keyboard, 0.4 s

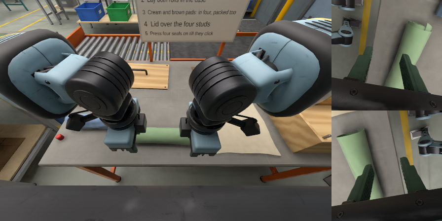R 77 327 127, 0 100 -1, -1 -1 -100, 44. L -90 325 138, 0 100 1, 0 -1 100, 45. Base. Head 0 53. Camera 480, 0 80 60, 100 0 0

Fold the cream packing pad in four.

L> d5 s7
